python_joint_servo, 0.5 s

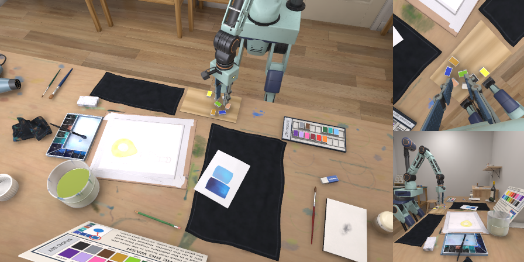R joints 5 31 -10 118 11 32 9, 446 -96 72, 0 1 -100, -53 -84 -1, 35. Torso joints 327. Base. Camera 1176 5 936, -52 -16 -84, -26 97 -2
arm.servo_j([0.083, 0.549, -0.177, 2.051, 0.195, 0.556, 0.164])
arm.gripper.move(0.035)
torso.move(0.327)
base.move(0.000, 0.000, 0.000)

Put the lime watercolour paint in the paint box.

arm.servo_j([0.128, 0.587, -0.166, 2.045, 0.188, 0.521, 0.102])
